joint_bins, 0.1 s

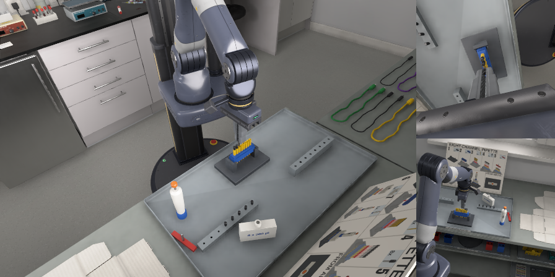R joints 1 27 93 0 60 -106, 473 -9 126, 0 0 -100, -97 -25 0, 6. Torso joints 429. Base. Camera 990 -292 669, -69 25 -68, 41 91 -8

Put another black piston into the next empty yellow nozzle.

128 129 128 128 127 128 0 128 128 128 128
